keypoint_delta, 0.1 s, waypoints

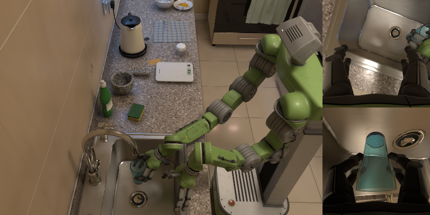R -108 1302 774, -65 75 -13, 20 0 -98, 57, tips 19 -37 146, 18 36 146, -18 35 146, -18 -36 146. L 52 1141 586, -39 91 -12, -30 0 95, 126, tips 18 74 147, 18 -74 147, -18 -74 147, -18 74 147. Camera 2112, 0 74 68, 100 0 0

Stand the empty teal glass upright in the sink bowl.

R500505500502499485497499513t500525494i500464489m500465489r500536489 L500500500
